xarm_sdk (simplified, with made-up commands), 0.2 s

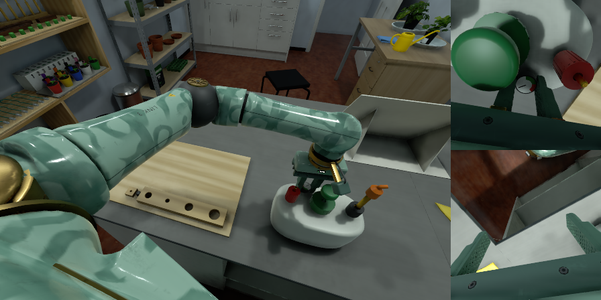R 305 -289 188, 0 0 -100, 0 100 0, 110. L 507 27 129, 0 1 -100, -44 90 0, 26. Base. Head 35 47. Camera 140 46 597, 56 39 -74, 57 -82 0
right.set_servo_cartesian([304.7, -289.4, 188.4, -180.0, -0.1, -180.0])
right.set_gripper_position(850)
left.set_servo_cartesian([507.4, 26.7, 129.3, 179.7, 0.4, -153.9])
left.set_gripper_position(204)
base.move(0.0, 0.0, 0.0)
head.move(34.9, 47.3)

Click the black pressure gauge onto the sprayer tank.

right.set_servo_cartesian([305.1, -289.5, 188.7, -180.0, 0.0, -180.0])
left.set_servo_cartesian([507.2, 25.9, 131.3, 179.7, 0.2, -154.0])
left.set_gripper_position(7)
